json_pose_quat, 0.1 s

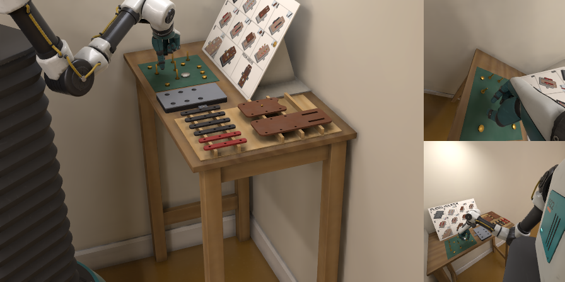R 506 -204 54, 0 0 -100, 81 58 0, 6, tips 15 32 124, 16 61 125, 6 44 74, -10 40 66, -22 39 60. Base. Camera -893 -1463 851, 69 53 -50, 60 -80 -4
{"arm": {"position": [0.506, -0.204, 0.054], "rotation": [0.000, 0.458, 0.889, -0.001], "gripper": 0.006, "thumb": [0.015, 0.032, 0.124], "index": [0.016, 0.061, 0.125], "middle": [0.006, 0.044, 0.074], "ring": [-0.010, 0.040, 0.066], "little": [-0.022, 0.039, 0.060]}, "base": [0.000, 0.000, 0.000]}

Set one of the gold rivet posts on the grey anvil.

{"arm": {"position": [0.522, -0.220, 0.056], "index": [0.015, 0.062, 0.126], "middle": [0.006, 0.044, 0.075], "little": [-0.021, 0.039, 0.060]}}
